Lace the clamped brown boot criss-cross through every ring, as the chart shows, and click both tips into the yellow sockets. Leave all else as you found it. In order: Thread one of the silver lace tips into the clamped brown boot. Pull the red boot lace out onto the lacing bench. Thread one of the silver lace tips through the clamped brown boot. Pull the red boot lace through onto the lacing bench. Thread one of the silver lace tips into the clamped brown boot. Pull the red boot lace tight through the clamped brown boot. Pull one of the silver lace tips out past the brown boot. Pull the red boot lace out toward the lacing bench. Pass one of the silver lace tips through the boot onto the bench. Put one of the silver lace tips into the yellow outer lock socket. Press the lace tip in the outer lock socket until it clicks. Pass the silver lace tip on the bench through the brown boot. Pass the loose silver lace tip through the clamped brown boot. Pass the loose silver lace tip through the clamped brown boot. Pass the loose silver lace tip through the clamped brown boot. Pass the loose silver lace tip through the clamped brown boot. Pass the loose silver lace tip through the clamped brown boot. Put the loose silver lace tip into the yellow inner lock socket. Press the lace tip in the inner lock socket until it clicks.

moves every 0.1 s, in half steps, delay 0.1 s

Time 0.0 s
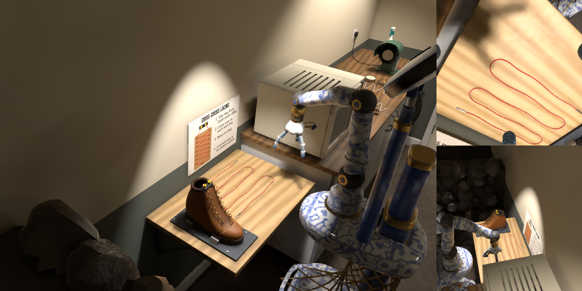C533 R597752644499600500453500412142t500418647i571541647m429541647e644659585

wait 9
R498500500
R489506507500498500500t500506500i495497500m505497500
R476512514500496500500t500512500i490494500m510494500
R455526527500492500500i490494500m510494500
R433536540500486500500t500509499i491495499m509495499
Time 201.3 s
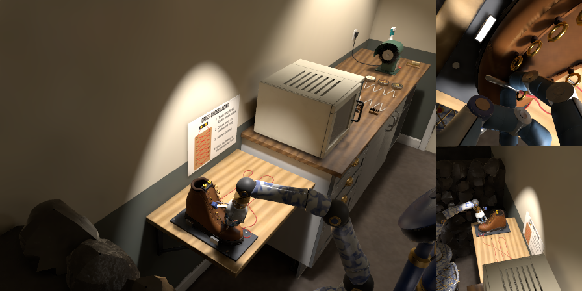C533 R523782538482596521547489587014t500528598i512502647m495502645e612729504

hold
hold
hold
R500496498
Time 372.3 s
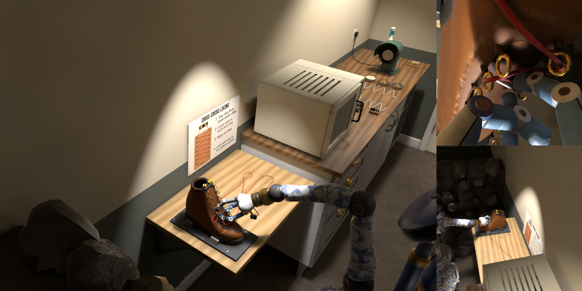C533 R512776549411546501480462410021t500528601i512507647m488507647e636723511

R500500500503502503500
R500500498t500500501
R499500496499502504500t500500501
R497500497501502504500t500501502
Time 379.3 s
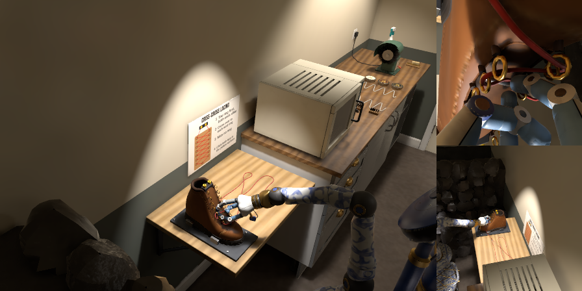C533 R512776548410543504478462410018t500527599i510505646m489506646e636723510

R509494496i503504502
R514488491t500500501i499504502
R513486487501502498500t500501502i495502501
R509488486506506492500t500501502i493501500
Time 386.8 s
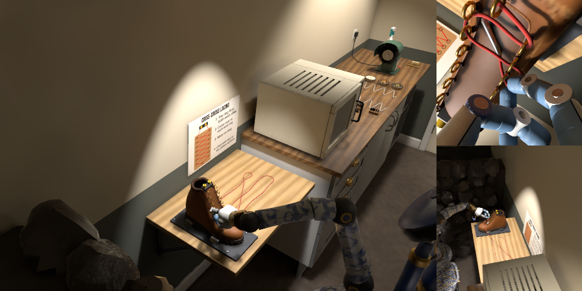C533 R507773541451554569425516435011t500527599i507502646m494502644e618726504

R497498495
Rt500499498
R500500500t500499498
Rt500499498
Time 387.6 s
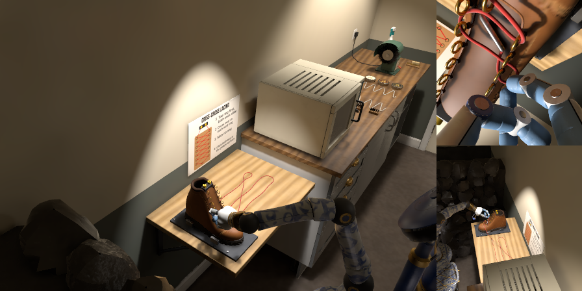C533 R506773540451554569425516435011t500527598i507501646m494502644e617727504

R501498498t500501502
R506494492t500501502
R509490488
R509490488497506505500t500500498
R504494489492514510500t500499498
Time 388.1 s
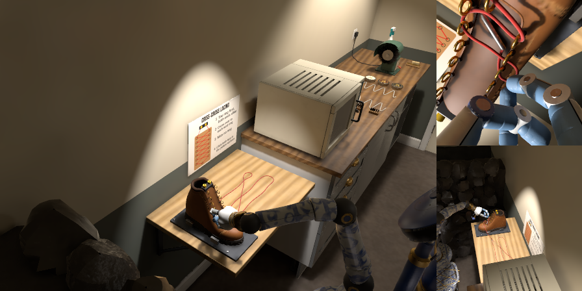C533 R508772539451554569425516435012t500528601i507501646m494502644e618726503

R500498492488522519500t500499498
R498502492486530526500
R499504494484536530500
R496506493485538532500
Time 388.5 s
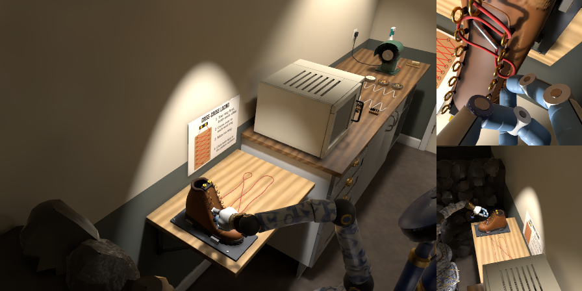C533 R508771537455553572416501446011t500527599i507501646m494502644e616727502

R497506495485538534500t500501501
R497504495486538536500t500501502
R499504494486538536500t500501502
R498504492488538536500
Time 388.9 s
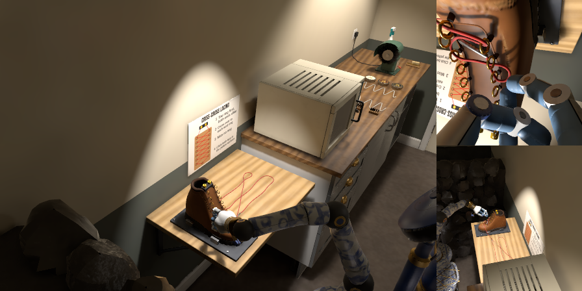C533 R508772536463552577407475472012t500528600i507501646m494502644e610729502

R498506492490538537500t500499498
R496504493493536539500
R497504495493536539500
R499504494493536541500
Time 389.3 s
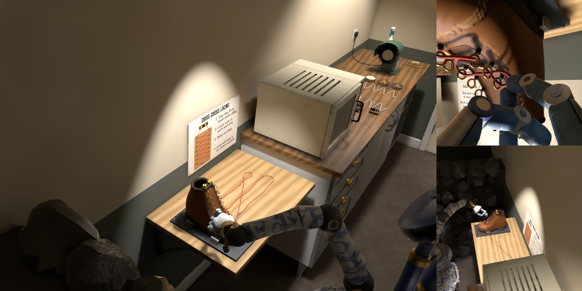C533 R508773534471550582414449500011t500527599i507501646m494502644e605732500

R499506494493536541500
R498504492495534540500t500500501
R497504495498532537500
R497504495500528535500t500501502
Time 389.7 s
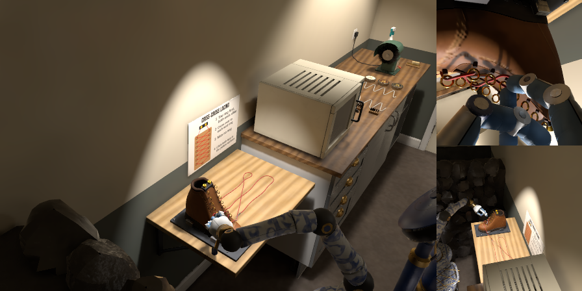C533 R507774533479547586435428523011t500527598i507501646m494502644e599735498

R499504496500520525500t500501502
R500500498499512515500
R500500500t500500498
R500500498500500502500t500499498
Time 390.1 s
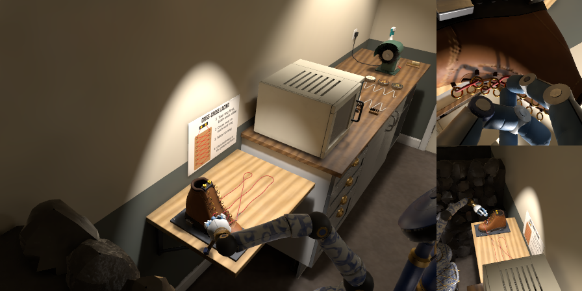C533 R507775533484544588453418533012t500528601i507501646m494502644e596738496

Rt500499498
hold
R500500500500500500500i504505500m495504501
Rm493505502
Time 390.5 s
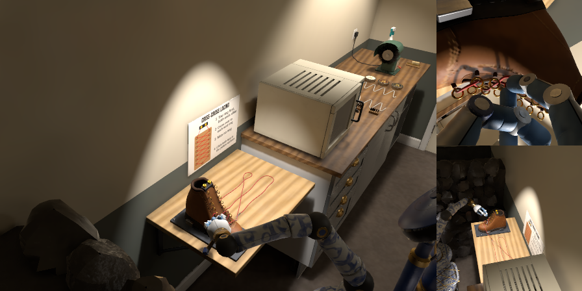C533 R507775532483544588454417532011t500527599i507501646m494502644e596738496

Rt500500501i505505500m493505502
Rt500501502i504503501
Rt500501502i503502501
Rm499501501
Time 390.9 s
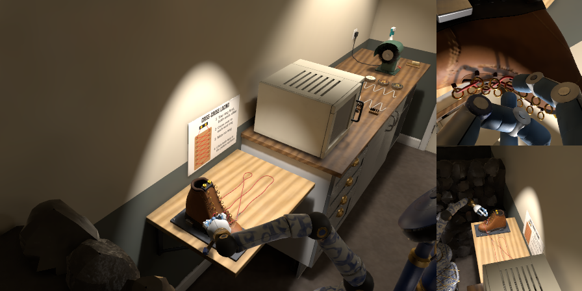C533 R507775532483544588454417532021t500527599i512506646m488507646e596738496

Rt500500498
Rt500499498
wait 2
R497500507501506498500
R496502511505512497500
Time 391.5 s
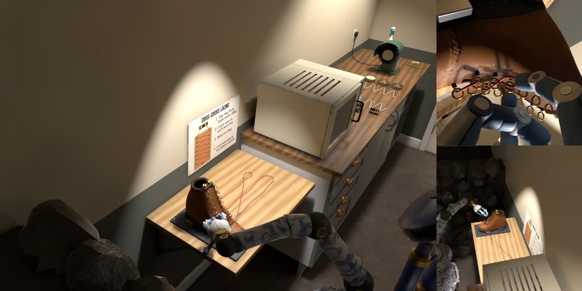C533 R507775532484544588454417533023t500527599i513507647m487508647e596738496

R491508516509518494500t500501501
R492508520513520493500t500501502
R491508516511516493500t500501502
R497504513507510496500t500501503
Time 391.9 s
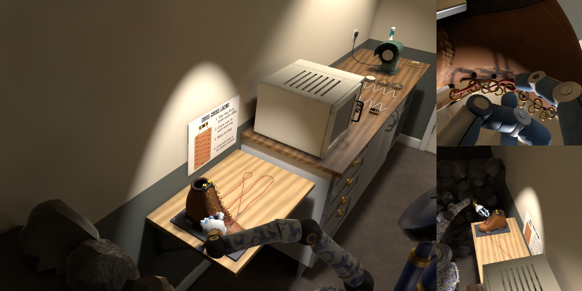C533 R506776536497538592455417533023t500528600i513507647m487508647e588744495

R500504510
R500504510502502500500
R500502508
R499502506
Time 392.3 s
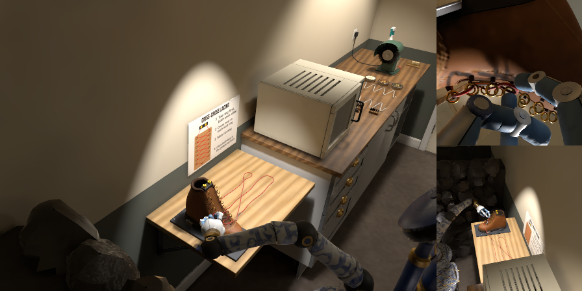C533 R506777538501536593455417533024t500529603i513507647m487508647e585747495

hold
R500500502t500500499
hold
Rt500499500
hold
Rt500500501
R500502502
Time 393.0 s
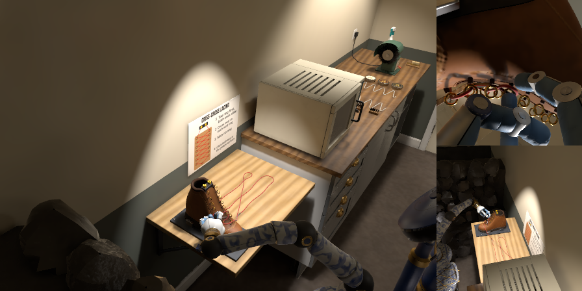C533 R506777539500536593455417533023t500528602i513507647m487508647e585748495

hold
R501500504
Rt500500499
hold
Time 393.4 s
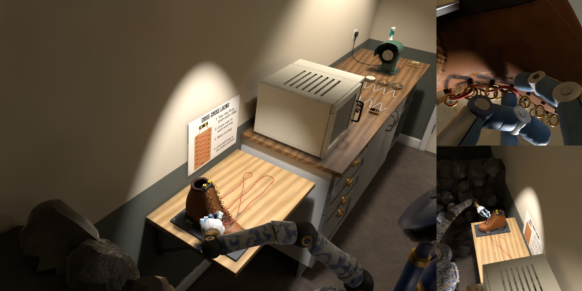C533 R506777539500536593455417533023t500529603i513507647m487508647e585748495

R500500500
Rt500500501
Rt500500501i494497499m507496499
hold
Ri494497499
Rt500500499i495497499m508496498
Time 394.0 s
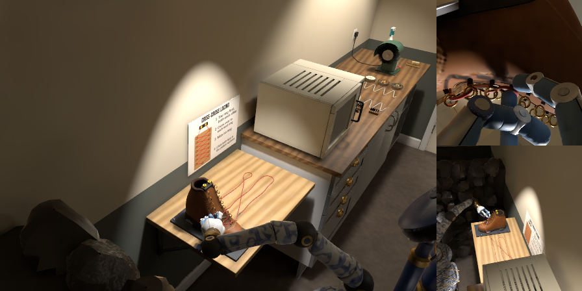C533 R506777539500536593455417533019t500529603i510506646m490506647e585748495

Ri497498499m509496496
Rm510496496
Rt500499498m511496494
Rm512496493
Rt500499498m512497493
Rt500499498m512497493
Rt500500499m513498493
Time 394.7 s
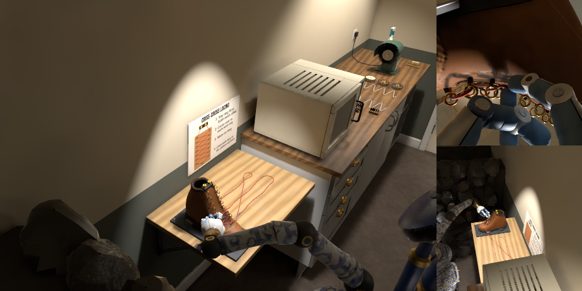C533 R506777539501536593455417532013t500527599i508502646m494503646e585748495

Rm513499493
Rt500500501
Rt500500502m513500493
R498502500m514500493
R495502497
R495502495t500500498
R495502495
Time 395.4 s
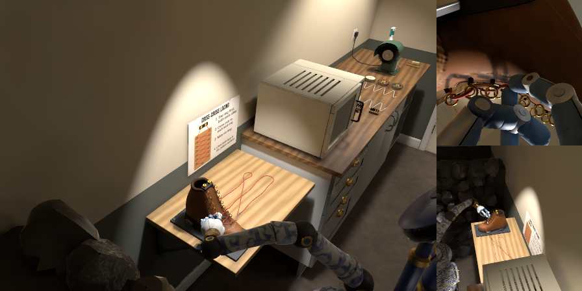C533 R505777539501536593455417533013t500527601i509503646m495504645e585748495

R497500495m504499498
R497500495m501499499
Rm500499499
Rm500499499
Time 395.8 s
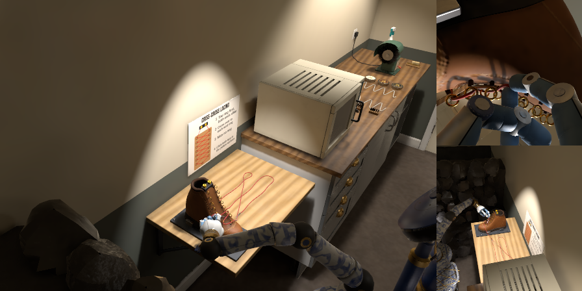C533 R505778538501536593455417533014t500528599i509503646m494504646e584749494

Rt500500501i496500499
Rt500500502
hold
hold
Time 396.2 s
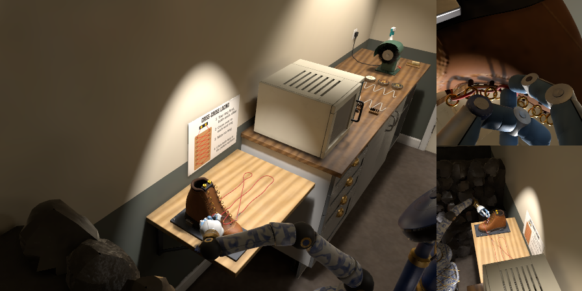C533 R505778538500536593455417533014t500527600i508503646m492503646e584749494

R500498498t500500498
R497496495
R497494495m502500499
R497494495
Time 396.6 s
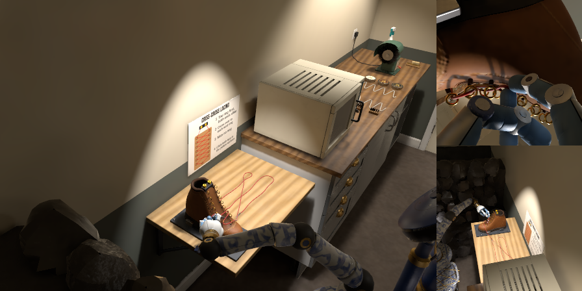C533 R504777537500536593455417533014t500528599i508503646m492503646e584749494

R497494495
R496494493t500500501
R497494495
R497494495t500500502
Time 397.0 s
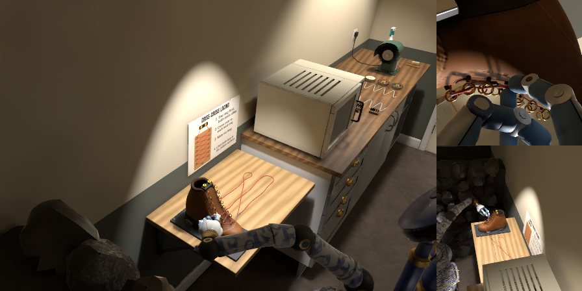C533 R503776536500536593455417533014t500528599i508503646m492504646e583750493

R497496495t500500502
R497496495
R499496496t500500498
hold
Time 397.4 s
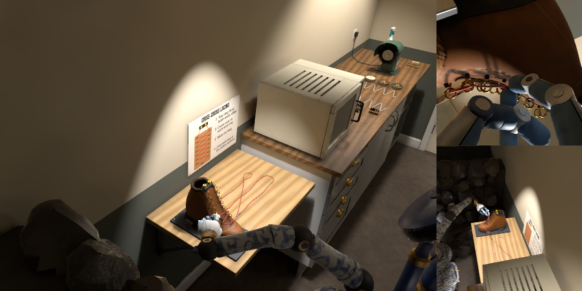C533 R503775535500536593455417533014t500528601i508503646m492504646e582751492

R500498500
hold
hold
R500500500501504498500t500500501
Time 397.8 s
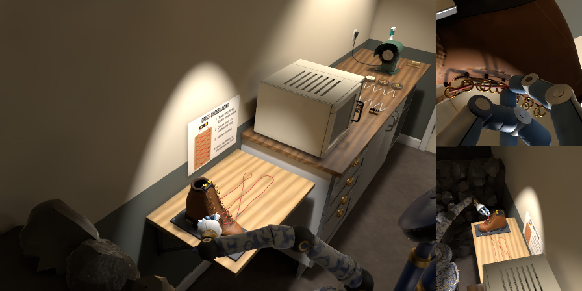C533 R503775535500536593455417533014t500528598i508503646m492504646e582751492

R498500499503508497500
R495500497505512495500t500500502
R495498497505514495500t500500502
R495500497507514494500
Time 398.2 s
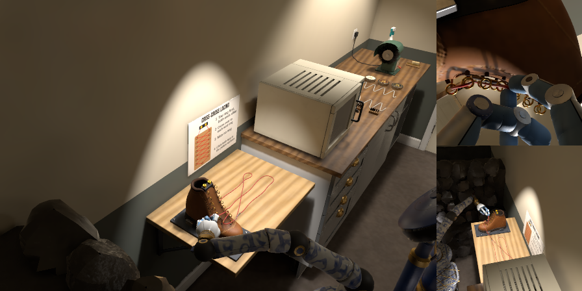C533 R502775534507534594455417534014t500528600i508503646m492504646e579755491

R497500497507512496500t500500498
R499500496509510496500
R499500496511506495500
R497500497512502497500
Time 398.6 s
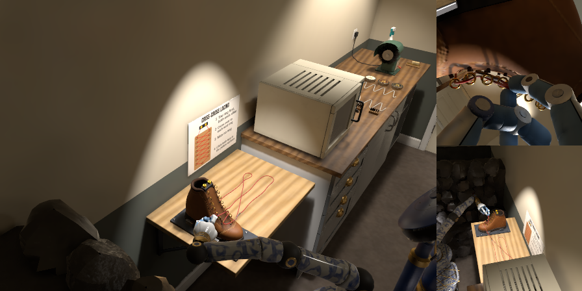C533 R502775534516529594455417533014t500528599i508503646m492504646e572766487

R498500499512502497500
R498500499512502497500t500500501
R497502497510500498500
R500498498506500499500t500500502
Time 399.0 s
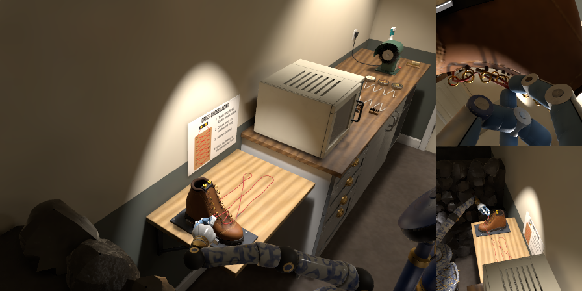C533 R501775534518521596454416527014t500528599i508503646m492504646e570770485

Rt500500502
hold
Rt500500498
hold
R500500500
R500500498500498500500
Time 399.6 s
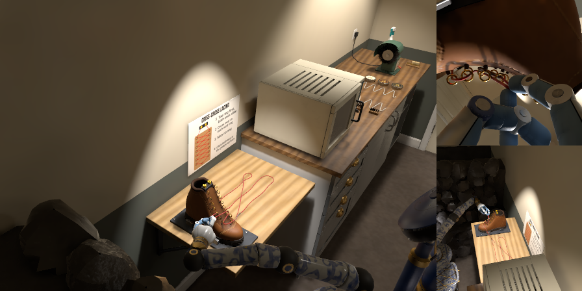C533 R501774533518519597453415525014t500528599i508503646m492504646e570770485

R497500497
R497498497500498500500t500500501
hold
R500498498t500500502
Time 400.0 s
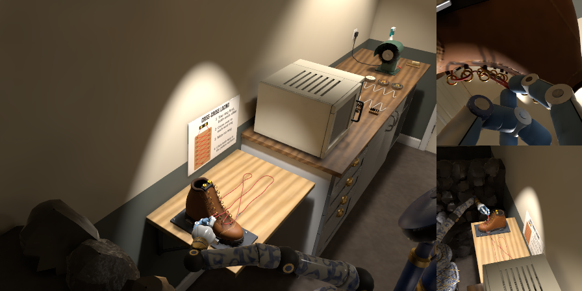C533 R501775533517519597453415525014t500528598i508503646m492504646e570770484

Rt500500502
hold
Rt500500498
hold
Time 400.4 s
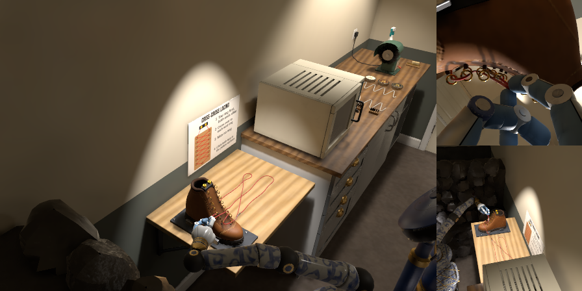C533 R501774533516519597453415525014t500528601i508503646m492504646e570770484

R500500500500498500500
R500498498
R500498498500498502500
R497500497t500500501
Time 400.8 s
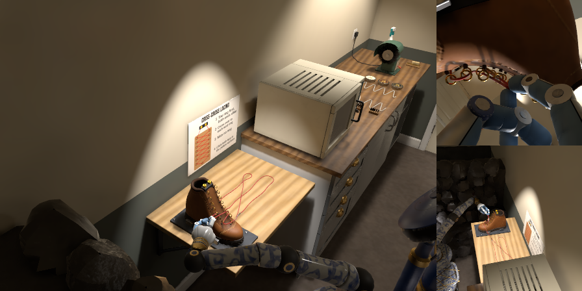C533 R501774532515519597453415524014t500528598i508503646m492504646e571769484

hold
Rt500500502
R500498498t500500502
hold
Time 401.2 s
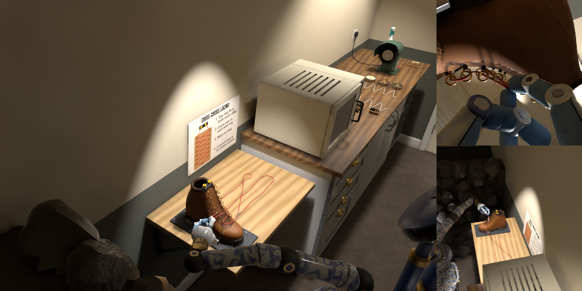C533 R500774532515519597453415524014t500528600i508503646m492504646e571769484

Rt500500498
Rt500499497
R500500500
hold
R500502500
R500506500t500501501
R499510502t500501502
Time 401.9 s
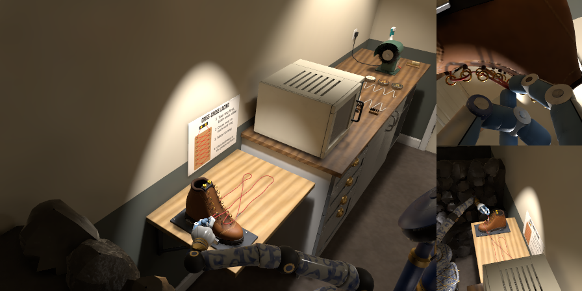C533 R500774532515519597453415524014t500527598i508504646m492504646e571769484

R499510502t500501502
R499510502t500501502
R500510502
R499512504t500499499
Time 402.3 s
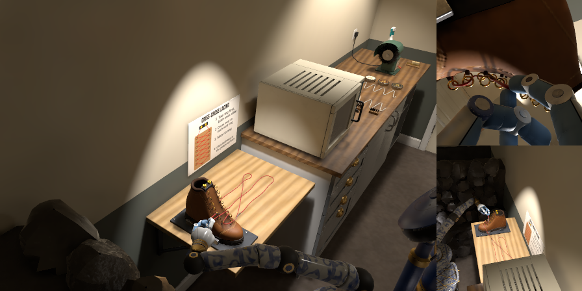C533 R500777532515519597453415524015t500528600i508504646m492504646e571769484

R499510504t500499498
R501510504
R500510502
hold
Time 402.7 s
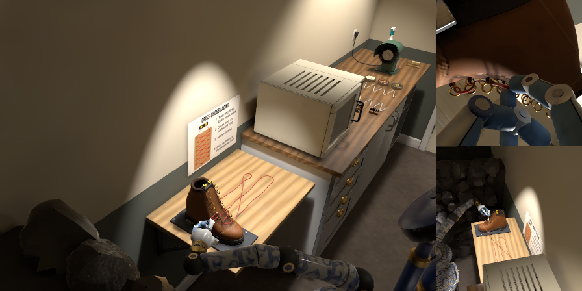C533 R500779533515519597453415524014t500527599i508504646m492504646e571769485

R500502500t500500501
hold
Rt500501502
hold
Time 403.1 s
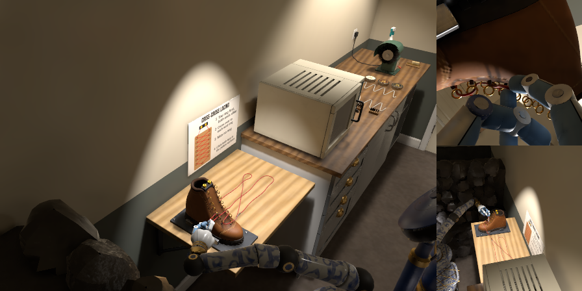C533 R500780533515519597453415524014t500527599i508504646m492504646e571769485

hold
R498500499t500499498
hold
hold
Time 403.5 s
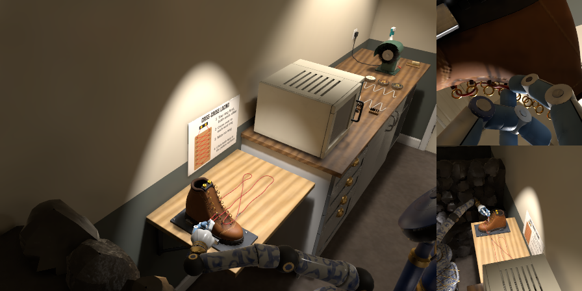C533 R500780533515519597453415524015t500528600i508504646m492504646e570770485

R500500500
hold
Rt500500501
hold
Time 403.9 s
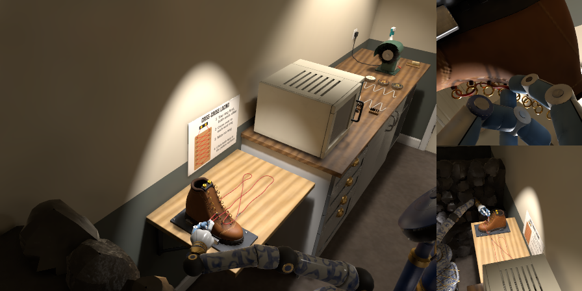C533 R499780533515519597453415524014t500527598i508504646m492504646e570770485

Rt500501501i505504500m495504500
Rt500501502
Ri505504500
Rt500500499
Rt500499498m499501501
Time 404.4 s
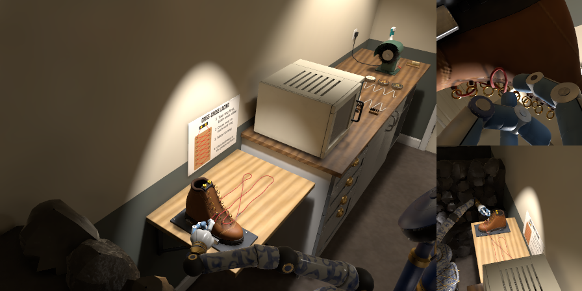C533 R499780533515519597453415524021t500528601i512507646m488507646e570770485

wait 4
Rt500501501
hold
Rt500501502
Rt500501502
R500498498t500500502
R499498494
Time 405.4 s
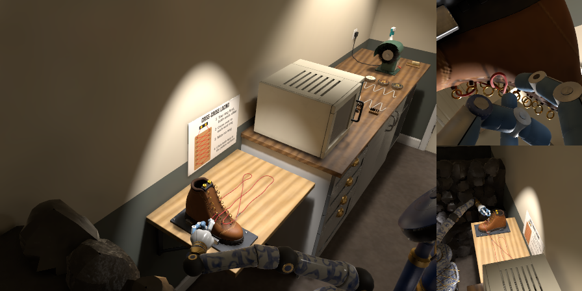C533 R499780533515519597453415524024t500528601i513508646m487508647e570770485

R499496486t500500501
R502494481
R505490478
R516480472500498500500
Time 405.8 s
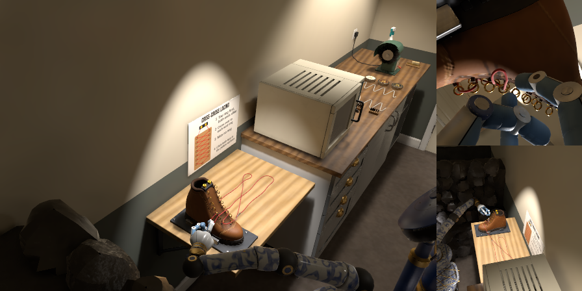C533 R499779531515519597453415524024t500528602i513508646m487508647e570771483

R529472465
R534468469495496495500
R530474479489494490500e536442494
R521482493482486484500e539440501
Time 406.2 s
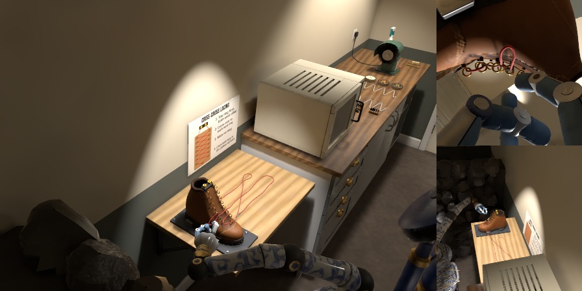C533 R504774524513520597451416524024t500529602i513508646m487508647e575762482

R515488505474478477500
R512492518468470470500
R511494520468462466500
R511494522468456466500
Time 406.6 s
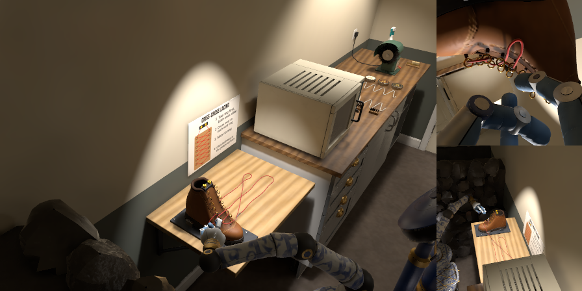C533 R507772525503534594435429528024t500528603i513508646m487508647e584749485

R513494522470452468500
R513494522475446471500
R513494522479444472500
R513494522484442475500
